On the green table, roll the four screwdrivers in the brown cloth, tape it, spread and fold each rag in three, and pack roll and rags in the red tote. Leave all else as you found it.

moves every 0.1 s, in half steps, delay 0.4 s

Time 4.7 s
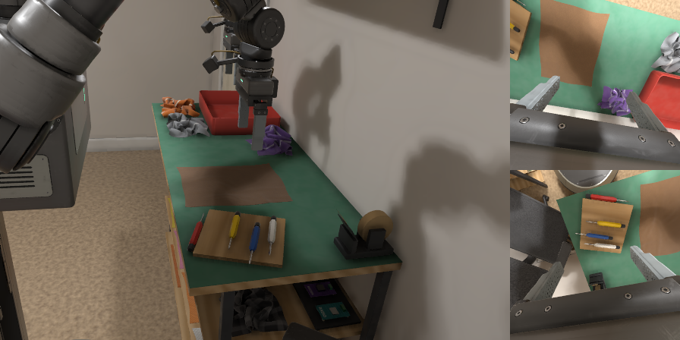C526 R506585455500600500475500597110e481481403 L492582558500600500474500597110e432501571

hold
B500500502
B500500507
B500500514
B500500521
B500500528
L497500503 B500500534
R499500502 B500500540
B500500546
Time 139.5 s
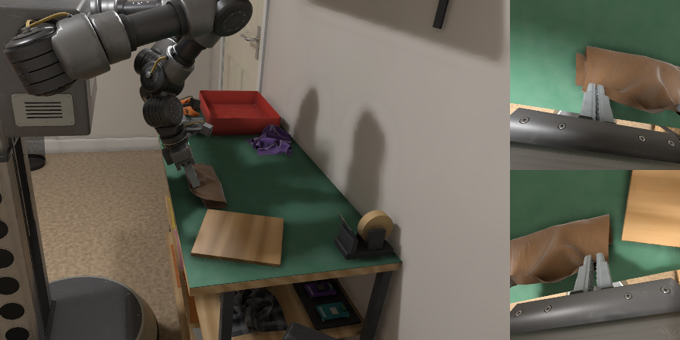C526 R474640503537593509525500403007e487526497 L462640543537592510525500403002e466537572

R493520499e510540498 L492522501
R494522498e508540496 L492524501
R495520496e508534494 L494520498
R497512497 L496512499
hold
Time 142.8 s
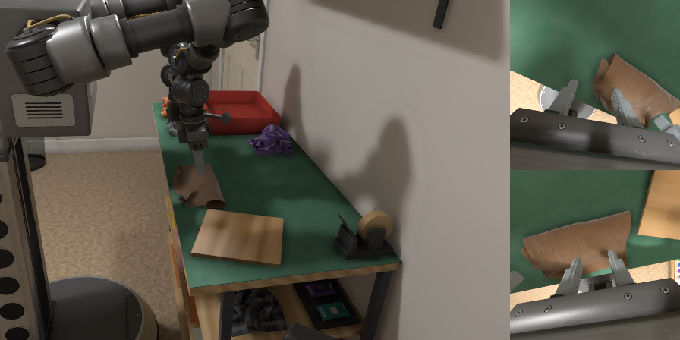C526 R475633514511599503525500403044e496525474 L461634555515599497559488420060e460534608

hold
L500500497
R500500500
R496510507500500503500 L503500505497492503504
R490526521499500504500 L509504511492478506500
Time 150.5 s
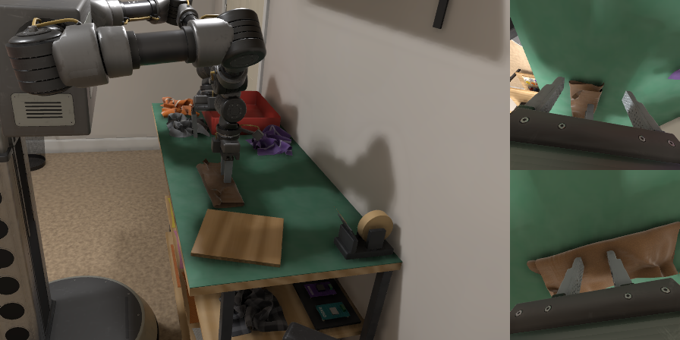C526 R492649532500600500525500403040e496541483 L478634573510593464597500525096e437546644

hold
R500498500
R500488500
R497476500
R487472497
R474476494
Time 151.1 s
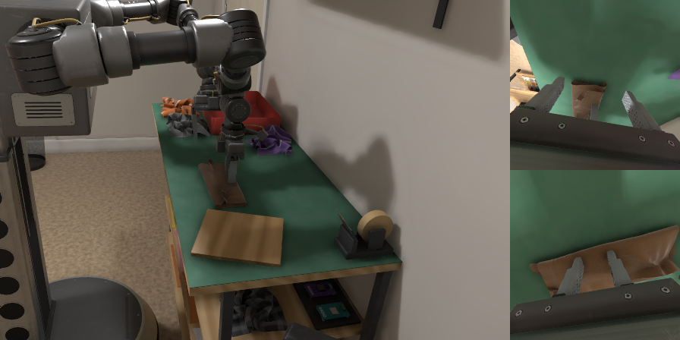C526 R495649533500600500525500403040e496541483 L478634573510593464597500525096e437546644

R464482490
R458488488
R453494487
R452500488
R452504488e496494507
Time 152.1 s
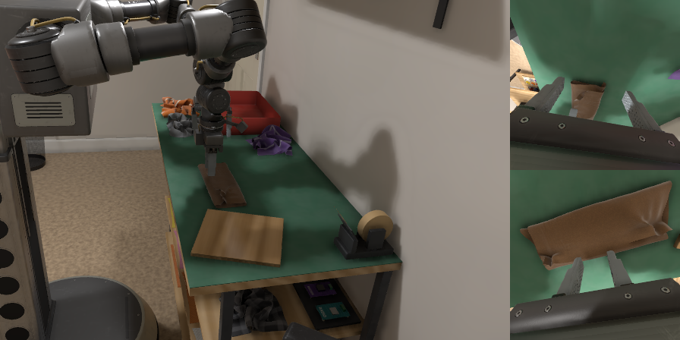C526 R479643529500600501525500403040e496536482 L478634573510593464597500525096e437546644

R509508502
R515516504
R516518503
R514516502
R509512502
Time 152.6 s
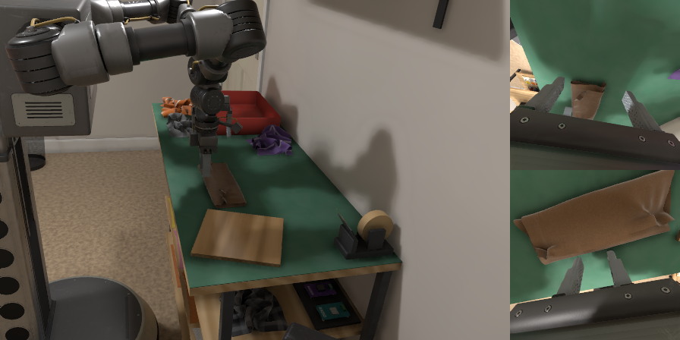C526 R477643528500600500525500403040e496536483 L478634573510593464597500525096e437546644

R504510501
R502510501
R500510500
hold
hold
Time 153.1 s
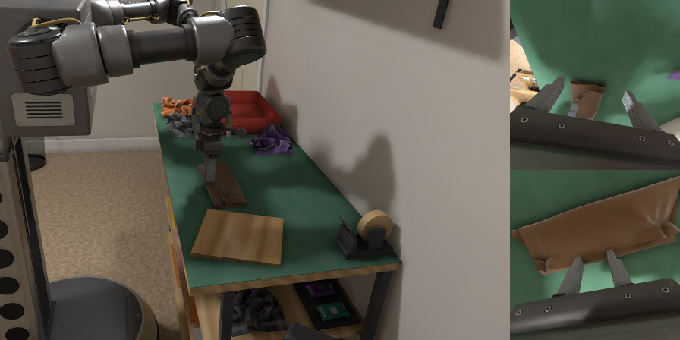C526 R480647529500600500525500403040e496540483 L478634573510593464597500525096e437546644

R509506502
R517506504
R522504505
R522502505
R522502505
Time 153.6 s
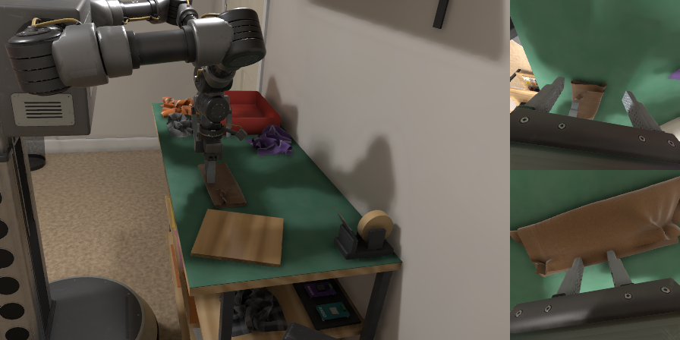C526 R481648529500600501525501403040e496541483 L478634573510593464597500525096e437546644

R523502504
R525502505
R522502505
R522502505
R522502505
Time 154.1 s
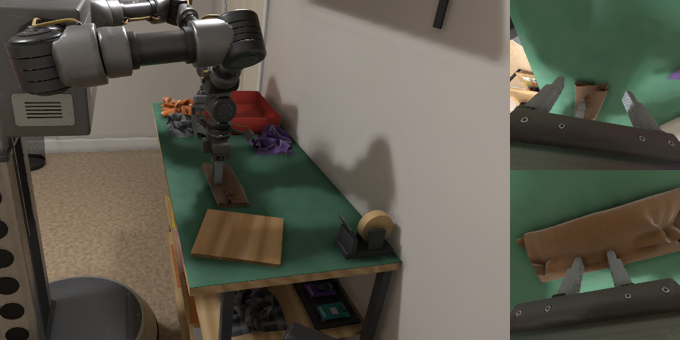C526 R485649530500600500525500403040e497541483 L478634573510593464597500525096e437546644

R522502505
R523502504
R522502505
R522502505
R522502505
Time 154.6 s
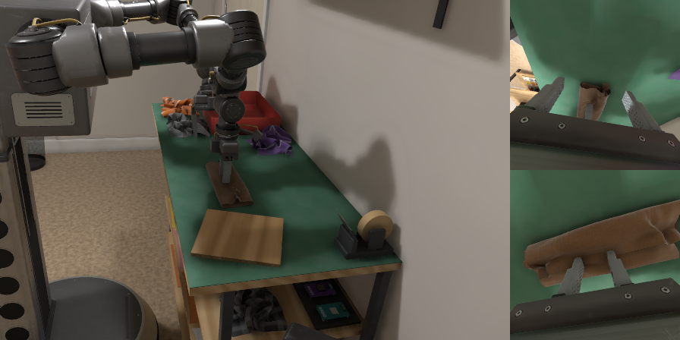C526 R492649532500600500525501403040e497542483 L478634573510593464597500525096e437546644

R522502505
R522502505e498500506
R520504507e498500506
R515504504e498500506
hold
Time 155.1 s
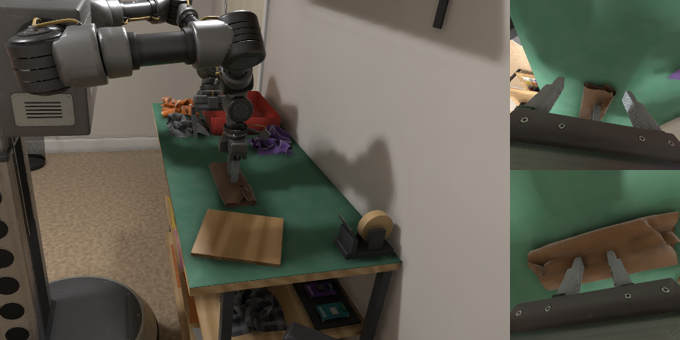C526 R498649533500600500525500403040e497542483 L478634573510593464597500525096e437546644

hold
hold
hold
R500492500
R498480499
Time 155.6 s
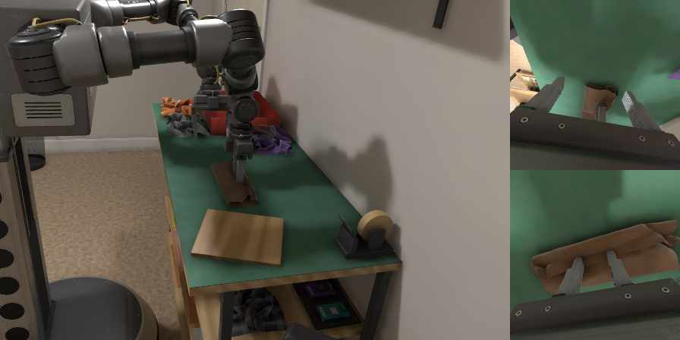C526 R501649534500600500525500403040e496542485 L478634573510593464597500525096e437546644

R493474499
R483474496
R472480492
R465484492
R461492491
R459498489
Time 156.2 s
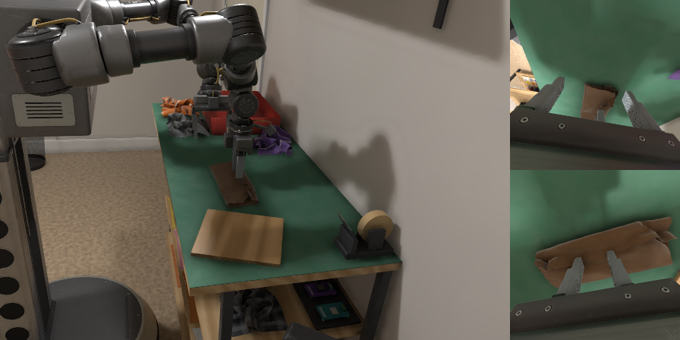C526 R500645534500600500525500403040e496539484 L478634573510593464597500525096e437546644

R474502494
hold
hold
hold
R496512499
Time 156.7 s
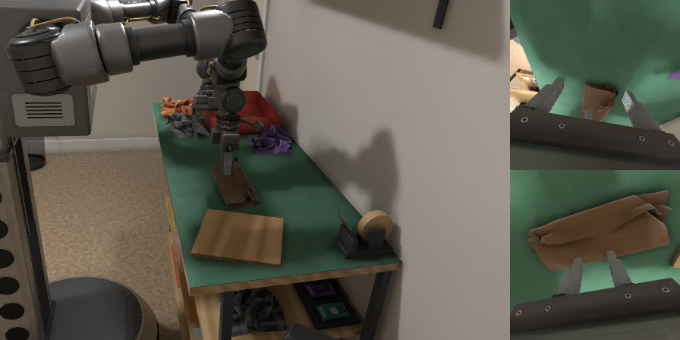C526 R491642532500600500525500403040e496536482 L478634573510593464597500525096e437546644

R493524496
R493526496
R496520499
R497518500
R500514500
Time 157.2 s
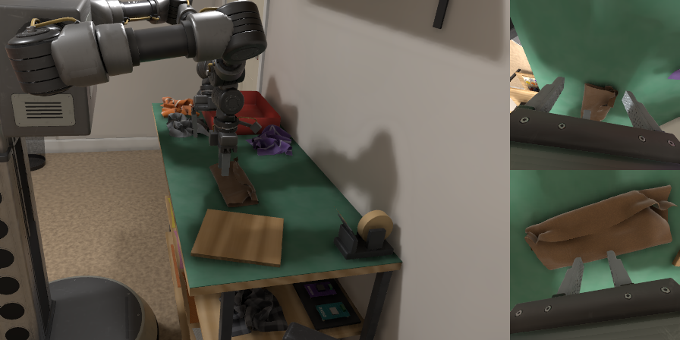C526 R490644531500600500525500403040e496537482 L478634573510593464597500525096e437546644

hold
hold
hold
R504502501
R512502502
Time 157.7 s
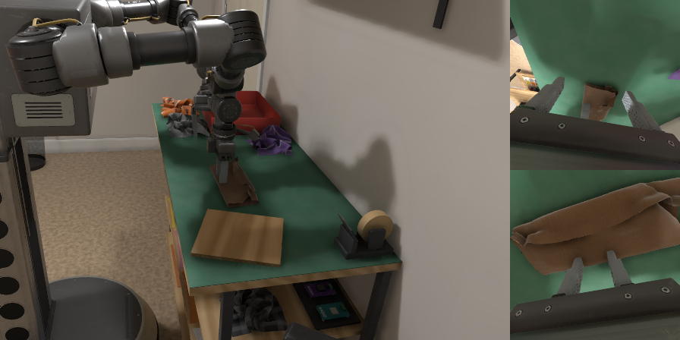C526 R489649531500600500525500403040e497542483 L478634573510593464597500525096e437546644

R513502503
R513502503
R513502503
R513502503
R509502502
hold
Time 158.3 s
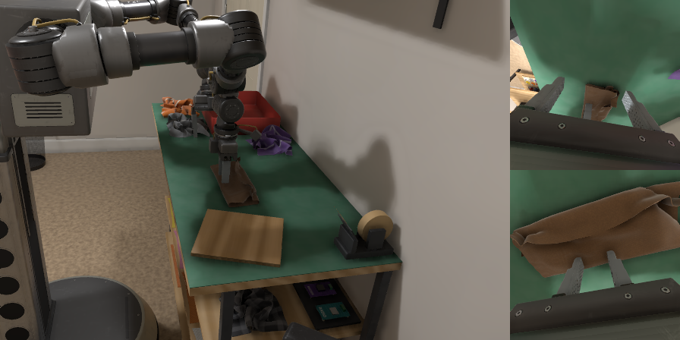C526 R491649532500600500525500403040e497542483 L478634573510593464597500525096e437546644

hold
hold
hold
hold
R501486498 L511502496503500503494
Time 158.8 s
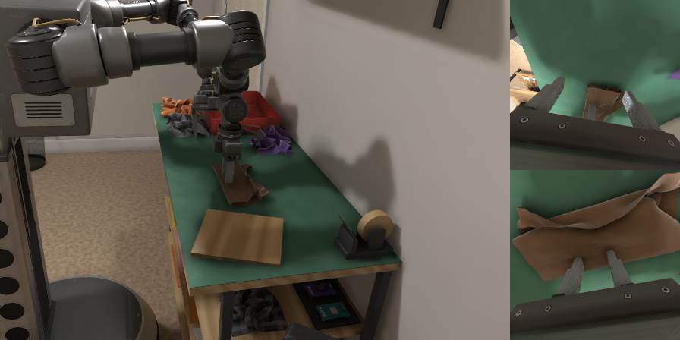C526 R493649532500600500525500403040e497542483 L478634573510593464597500525096e437546644

R505472497500504500500e497472497 L523504491506500502489
R511470493500516500500e499474492 L529504488507500501500
R516480490500530500500 L527504486507500501495
R520488488500538500500 L527504489506500502500
R523492488500540500500 L527504489506500502495
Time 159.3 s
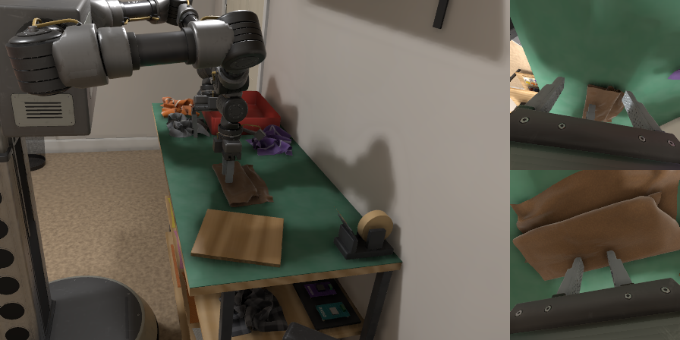C526 R493648532500600500525500403040e497541483 L479635573509593464597500525096e438546644

R523492488500538500500 L527504489507500501500
R522492487500538500500 L527504489507500501494
R523494485500538500500 L527504489507500501500
R522494487500538500500 L527504489507500501495
R523492488500538500500 L527504489507500501500
